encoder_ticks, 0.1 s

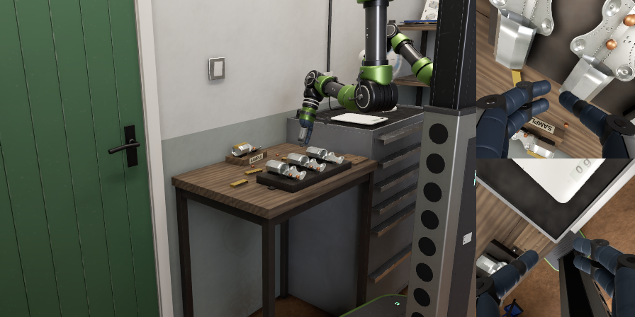R joints 7 -7 132 37 -103 131, 409 -197 285, 0 0 -100, -52 -85 0, 39, tips 0 -29 145, 12 28 146, -12 28 146. L joints -13 -14 111 -26 -107 -45, 400 192 120, 31 -9 -95, -52 82 -25, 9, tips 0 12 143, 12 -14 145, -12 -14 145. Torso joints 825. Base. Camera -891 1354 558, 80 -53 -28, -56 -83 -2
2130,1970,3555,2470,873,3534,39,0,-29,145,12,28,146,-12,28,146,1900,1894,3308,1748,825,1540,9,0,12,143,12,-14,145,-12,-14,145,825,0,0,2048

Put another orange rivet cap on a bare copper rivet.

2130,1970,3554,2470,873,3534,39,0,-29,145,12,27,147,-12,27,146,1980,1950,3262,1838,817,1706,16,0,18,145,12,-17,147,-12,-16,146,825,0,0,2048
